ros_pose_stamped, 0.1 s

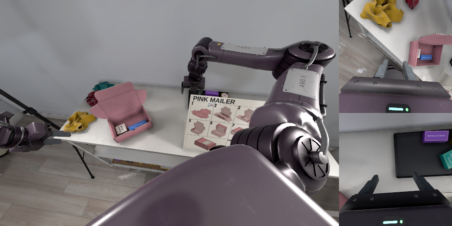R 488 -438 130, 19 -15 -97, -63 -78 0, 95. L 536 229 166, 22 -38 -90, -5 -93 37, 41. Base. Head -33 53. Camera 118 -41 612, 51 -33 -80, -54 -84 0
right_pose: {position: {x: 0.4876, y: -0.4385, z: 0.1304}, orientation: {x: 0.936, y: -0.330, z: 0.117, w: 0.040}}
right_gripper: {position: 0.0954}
left_pose: {position: {x: 0.5358, y: 0.2293, z: 0.1656}, orientation: {x: 0.975, y: -0.003, z: 0.113, w: 0.193}}
left_gripper: {position: 0.0405}
base: {forward: 0.0000, left: 0.0000, turn_left: 0.000}
head: {pan: -0.571, tilt: 0.918}

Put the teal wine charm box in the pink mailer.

right_pose: {position: {x: 0.4627, y: -0.4914, z: 0.1149}, orientation: {x: 0.857, y: -0.493, z: 0.126, w: 0.074}}
left_pose: {position: {x: 0.5360, y: 0.2296, z: 0.1657}, orientation: {x: 0.975, y: -0.003, z: 0.113, w: 0.193}}
base: {forward: 0.0001, left: 0.0000, turn_left: 0.000}
head: {pan: -0.569, tilt: 0.918}
